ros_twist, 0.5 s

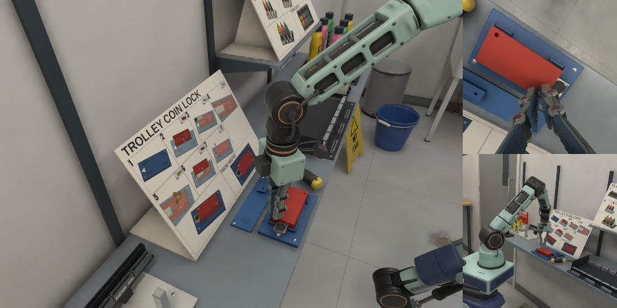R 557 -45 55, 0 0 -100, -46 89 0, 8. Camera 585 471 615, 11 -78 -61, -99 -12 -3

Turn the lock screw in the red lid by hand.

twist: {linear: {x: 0.000, y: 0.000, z: 0.001}, angular: {x: 0.00, y: -0.01, z: 0.10}}
gripper: {position: 0.023}
